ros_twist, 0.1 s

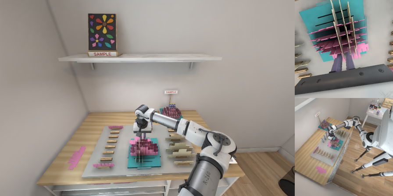R 711 11 94, 1 1 -100, 0 100 1, 12. Base. Camera 261 -3 658, 87 -3 -49, -4 -100 0

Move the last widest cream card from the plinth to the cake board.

twist: {linear: {x: 0.001, y: 0.000, z: -0.024}, angular: {x: 0.00, y: 0.00, z: 0.00}}
gripper: {position: 0.012}
cmd_vel: {linear: {x: 0.000, y: 0.000}, angular: {z: 0.00}}
